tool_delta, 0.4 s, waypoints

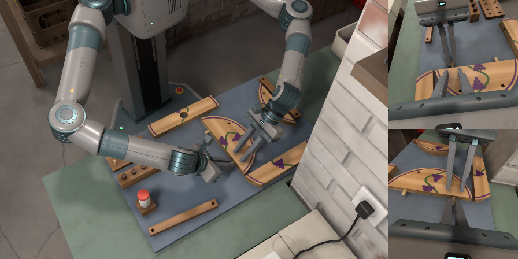R 109 1156 676, 60 71 37, 53 -1 -85, 8. L 152 1136 704, -49 82 -30, -53 0 85, 30. Base. Camera 1966, 0 81 58, 100 1 0

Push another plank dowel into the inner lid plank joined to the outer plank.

R515498517502503499492 L489504526497498499501 B500500500
